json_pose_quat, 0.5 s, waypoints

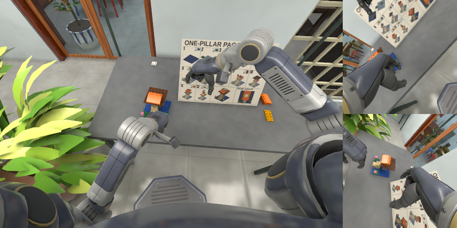R 464 -158 217, 1 -1 -100, 67 75 0, 57, tips 16 -2 124, 15 96 125, 6 43 74, -10 40 64, -22 39 59. L 352 -1 87, 0 0 -100, -88 48 0, 21, tips 15 -22 125, 15 -72 126, 6 -43 74, -10 -40 66, -22 -39 59. Base. Camera 100 -9 644, 51 -6 -86, -12 -99 0
{"right": {"position": [0.464, -0.158, 0.217], "rotation": [0.008, 0.356, 0.934, -0.003], "gripper": 0.057, "thumb": [0.016, -0.002, 0.124], "index": [0.015, 0.096, 0.125], "middle": [0.006, 0.043, 0.074], "ring": [-0.010, 0.040, 0.064], "little": [-0.022, 0.039, 0.059]}, "left": {"position": [0.352, -0.001, 0.087], "rotation": [0.000, 0.508, -0.861, 0.001], "gripper": 0.021, "thumb": [0.015, -0.022, 0.125], "index": [0.015, -0.072, 0.126], "middle": [0.006, -0.043, 0.074], "ring": [-0.010, -0.040, 0.066], "little": [-0.022, -0.039, 0.059]}, "base": [0.000, 0.000, 0.000]}

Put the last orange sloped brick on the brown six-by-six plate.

{"right": {"position": [0.457, -0.353, 0.225], "rotation": [0.003, 0.538, 0.843, -0.007], "ring": [-0.010, 0.040, 0.065]}, "left": {"position": [0.352, -0.002, 0.087], "gripper": 0.022, "little": [-0.021, -0.039, 0.060]}}
